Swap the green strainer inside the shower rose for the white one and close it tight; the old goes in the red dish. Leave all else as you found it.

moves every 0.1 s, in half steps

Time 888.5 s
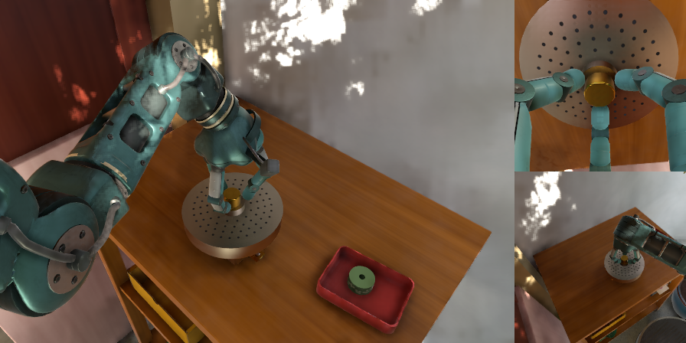C543 R492621363500600499403499475034t500474652i522512652m478513652e458568296

R502500499501412502500m499500500
R502500499502412499500
R500500500502418499500
R500500500502448499500
hold
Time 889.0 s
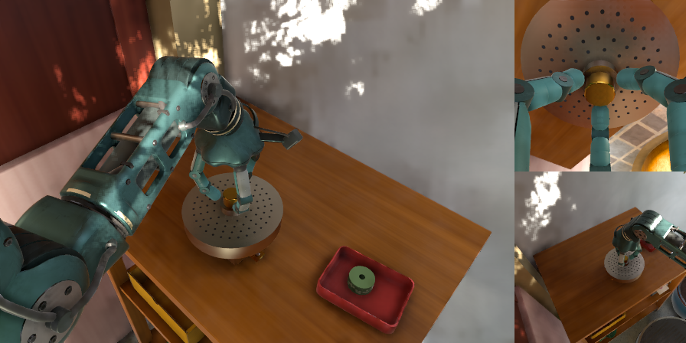C543 R492621363500600500444500417036t500474652i523513652m477513653e458570288

hold
hold
R502500499500504500500t500505500i496498500m504497500
R500502497498506501500
R499502498498512501500t500505500m504497500
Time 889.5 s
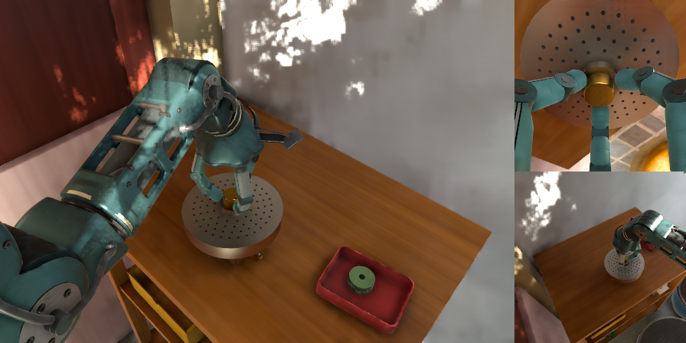C543 R493622363500600500443500418030t500477653i521512652m480512653e458570288

R500500500500522500500t500501500i496498500m502499500
R500500500500548500500m500500499
R500500500500574500500t500506497i494497497m508495496
R500500500500586500500t500513495i488493494m515491493
R500500500499588498500t500515493i485491491m518489490
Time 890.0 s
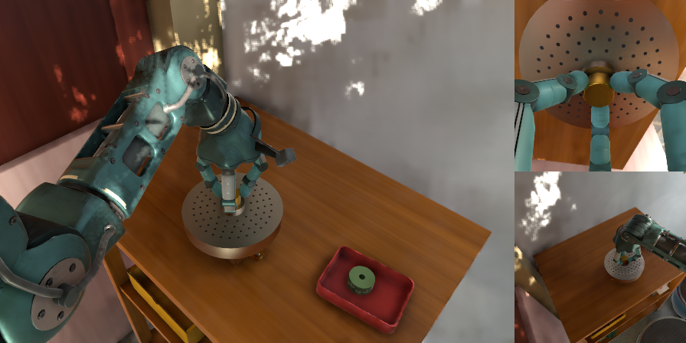C543 R492622363499600500410499457025t500479652i517510651m481511652e458569292

R500500500499588498500t500516493i484491491m519489490
R500500500500588500500
R502500499498588501500
R502500499498588501500
R502500499500588500500
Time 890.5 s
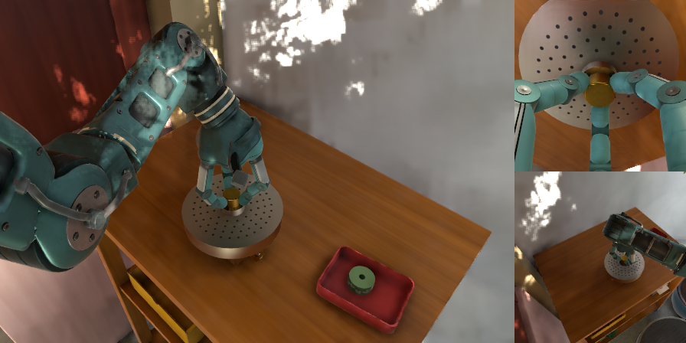C543 R492622363499600500407499538024t500480652i517510651m482510652e460564306

R502498499500584500500
R502498499498552501500
R502498499498518501500
hold
hold
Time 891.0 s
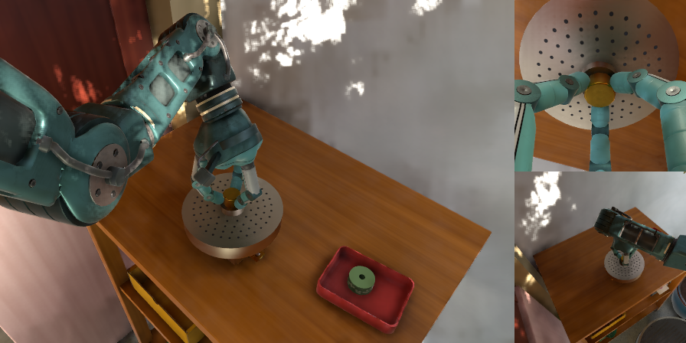C543 R492622363500600500430500571024t500480652i517510651m482510652e462560312

R502500499500496500500t500507497i492495496m510494496
R502500499500492500500t500499500i499500500m501500500
R502500499500486500500i501500500m499500500
R502500499501478502500t500498500i501501500m499501500
R502500499501452502500t500498500i501501500m499501500
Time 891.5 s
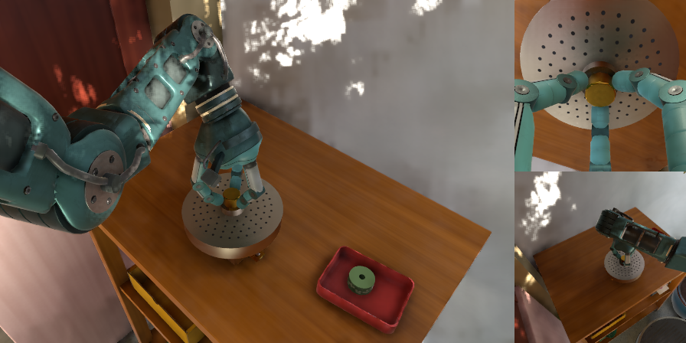C543 R492622363500600500424500564028t500478652i519511652m480511652e462561311

R502500499501424502500t500497500i502501500m498501500
R500500500500412500500i502501499m498501499
R499500498500410500500
R497500500503412500500t500499500i501501500m499501500
R500500500503412500500t500499500i501501501
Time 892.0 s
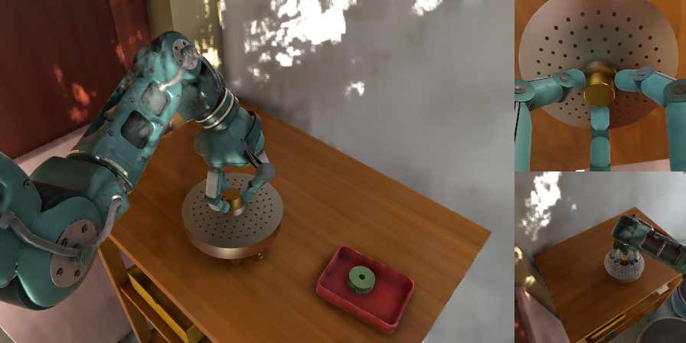C543 R492622363499600500401499483034t500475652i521512651m478513652e458567298

R502500499500412500500t500499500
R502500499500412500500t500499500i501501501
R500500500502412499500
R500500500502418499500
R502500499502448499500
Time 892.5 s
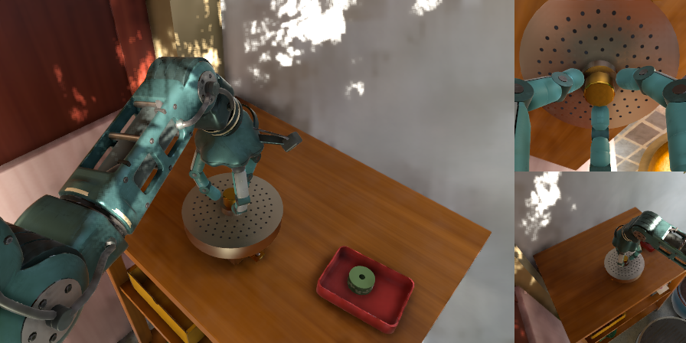C543 R492622363500600500442500418036t500474652i523513653m477513652e458570288

hold
hold
hold
R500500500498504501500t500505500i495497500m504498500
R500500500498506501500
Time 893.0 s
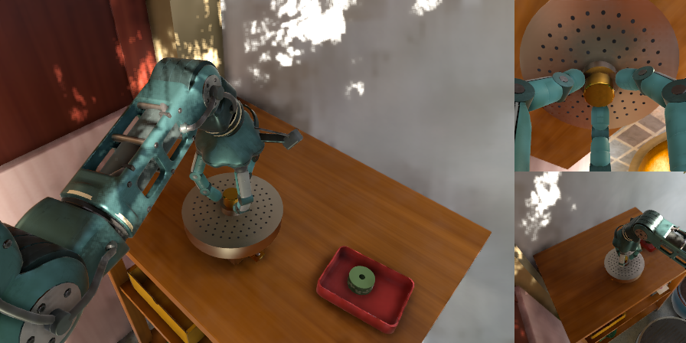C543 R493622363500600500444500417032t500476652i521512653m479512652e458570288

R500500500500510500500m504498500
R500502500500522500500t500504500i496498500m504498500
R499502498500548500500t500508497i490494495m510494495
R499502498500574500500t500515493i481489489m520489489
R500502500498586501500t500523487i473484481m528484481
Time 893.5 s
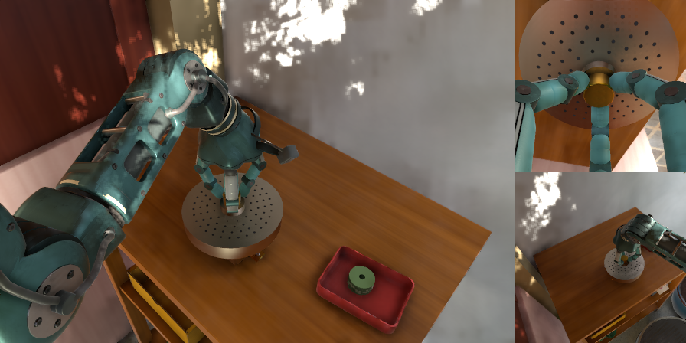C543 R492622363499600500419500442024t500479652i516509652m482511652e458570290

R498500501498588501500t500525486i471483479m530482479
R498500501499588498500t500527484i468482476m533481475
R501500502499590498500
R501500502500590500500
R501500502500588500500
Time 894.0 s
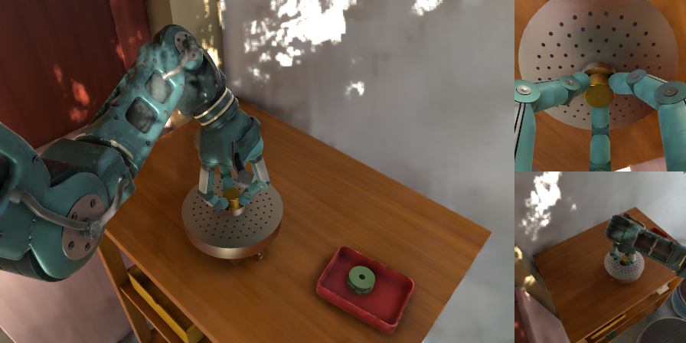C543 R492622363500600501405500531023t500480651i516509651m482510651e459565303

R501500502498588501500
R503500500498582501500
R503500500498552501500
hold
hold
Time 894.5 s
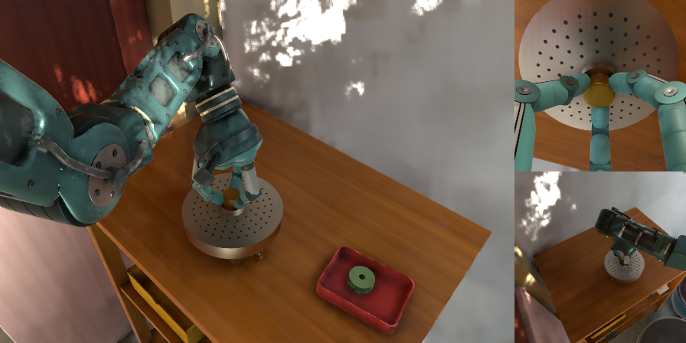C543 R492622363500600500430500571023t500481651i516509651m482510651e462560312

hold
R503500500500496500500t500514493i483490490m518489490
R503500500500492500500t500499500i499500500m501500500
R503500500501488502500i501500500m499500500
R503500500501478502500t500499500i501501500m499501500
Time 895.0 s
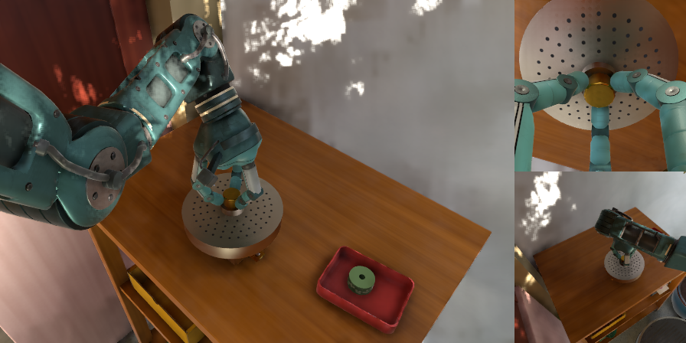C543 R492622363500600500425500566027t500478652i518510652m480512652e462561312

R503500500501450502500t500499500m499501500
R500502500501424502500t500498499i501501499m498501499
R500500500500414500500t500497500m498501500
R500500500502412499500t500498500m499500500
R500500500502412499500t500499500
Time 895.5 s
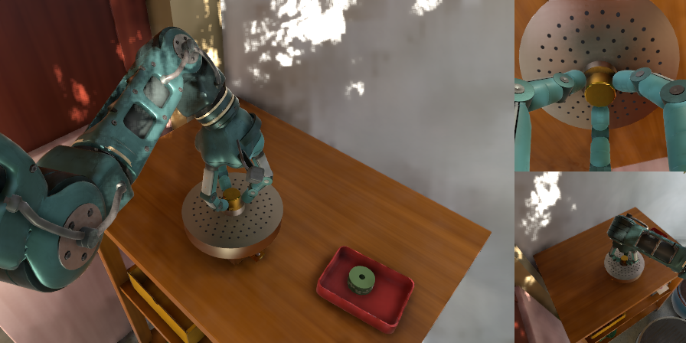C543 R492622363499600500400499508031t500476651i519511652m478513652e459566301

R502500499500412500500t500501500
R502500499501412502500t500499500i502501500
R499500498501412502500t500499501i503502501m499500501
R499500498502412499500t500498501
R502500499502418499500
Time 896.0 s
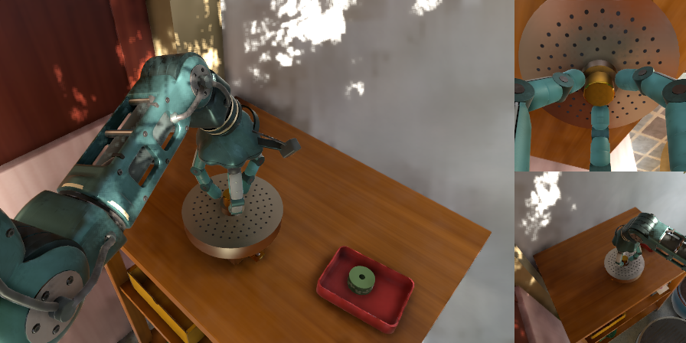C543 R492622363500600500433499426035t500475652i522513652m478513653e458570289

R503500500502450499500t500499500
R501500502500482500500
Rt500499500
hold
Rt500502500i498499500m503498499
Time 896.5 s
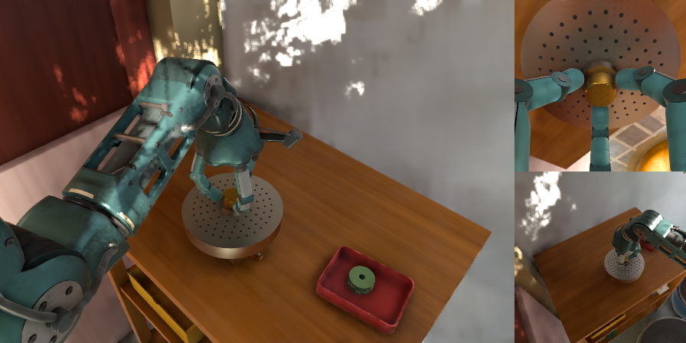C543 R492622364500600500445500416036t500474652i522513652m478513653e458570288

R500500497500504500500t500504500i496498500m505497499
R500500497500506500500t500504500m505497500
R499500498500512500500t500504500i496498500m504498500
R500502500500522500500t500504500i497498500m499500500
R500502500500548500500t500505498i494497497m507496497
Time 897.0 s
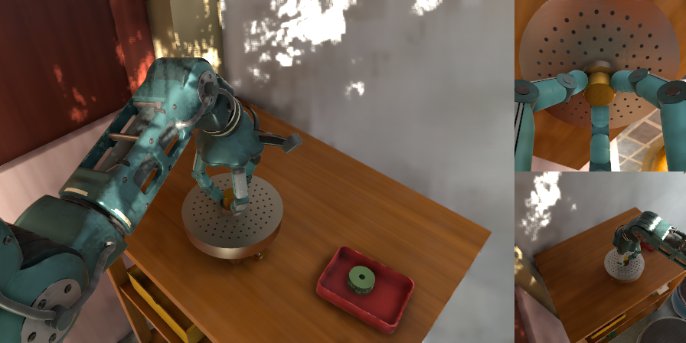C543 R492622363500600500433500425027t500478653i518510653m480511653e458570288

R500502500500574500500t500512494i484491491m517490491
R500502500500586500500t500520489i476486484m527485483
R500500500499588498500t500525486i471483479m532481477
R500500500497588500500t500527485i468482476m534480474
R500500500498590501500t500526485
